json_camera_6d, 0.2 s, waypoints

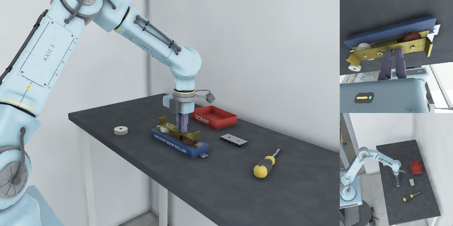R 39 45 923, -2 94 33, 62 27 -74, 10. Base. Camera 412, 1 -94 -33
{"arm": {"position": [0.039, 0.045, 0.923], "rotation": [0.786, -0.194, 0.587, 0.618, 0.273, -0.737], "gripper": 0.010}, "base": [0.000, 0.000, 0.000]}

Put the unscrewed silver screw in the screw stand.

{"arm": {"position": [0.041, 0.044, 0.923], "rotation": [0.512, -0.276, 0.813, 0.859, 0.183, -0.479], "gripper": 0.000}, "base": [0.000, 0.000, 0.000]}
